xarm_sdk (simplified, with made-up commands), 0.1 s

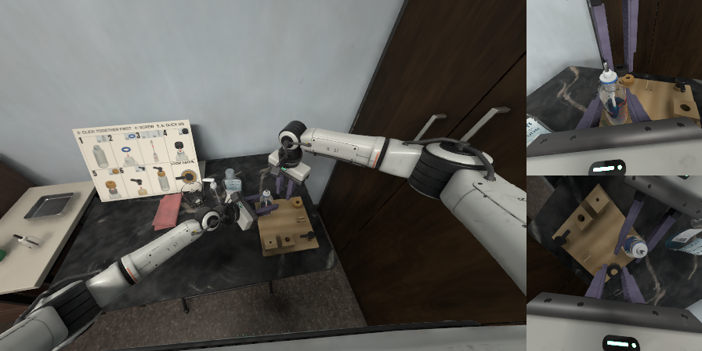R 533 -109 818, 1 0 -100, 71 71 1, 32. L 527 -59 775, 47 -77 -44, -85 -52 0, 47. Base. Head -4 48. Camera 149 -5 1348, 67 -4 -74, -7 -100 0
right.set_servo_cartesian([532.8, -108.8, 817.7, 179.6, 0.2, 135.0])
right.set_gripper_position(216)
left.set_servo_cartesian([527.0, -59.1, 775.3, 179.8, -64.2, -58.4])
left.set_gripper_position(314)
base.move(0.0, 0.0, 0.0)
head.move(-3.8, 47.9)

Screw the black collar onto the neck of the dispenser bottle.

right.set_servo_cartesian([531.9, -105.7, 864.4, 180.3, 0.0, 142.0])
right.set_gripper_position(173)
left.set_servo_cartesian([527.3, -59.0, 775.2, 179.9, -64.2, -58.4])
left.set_gripper_position(270)
head.move(-3.8, 47.8)
